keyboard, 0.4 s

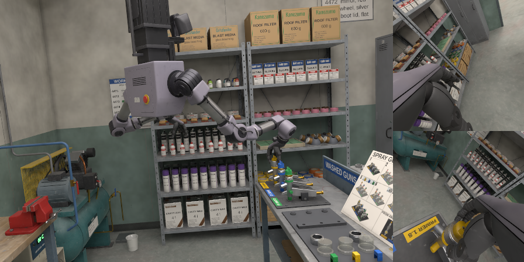R 411 441 1776, 1 100 0, -42 1 91, 46, tips 15 16 124, 23 77 125, 5 77 125, -11 40 66, -27 38 59. L -139 301 2147, 0 100 0, -76 0 -65, 96, tips 15 12 123, 26 -105 124, 5 -106 125, -16 -106 122, -40 -102 103. Base. Camera 583, -1 13 99, 100 8 0

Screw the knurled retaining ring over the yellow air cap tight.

R> q24 x1
